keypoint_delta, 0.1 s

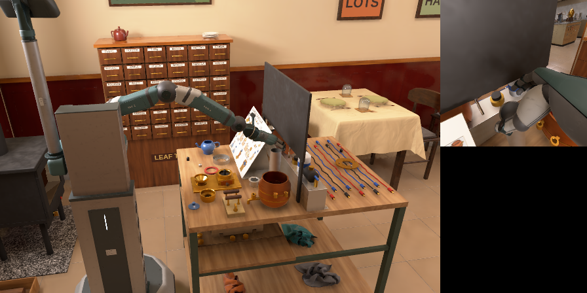R 269 744 1571, 47 69 55, 76 0 -65, 72, tips 15 3 124, 21 90 126, 4 90 125. Base. Camera 974, 0 43 90, 100 1 0

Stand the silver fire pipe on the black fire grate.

R500506499497500503504500497t500500500i500500500m500500500 B500500500
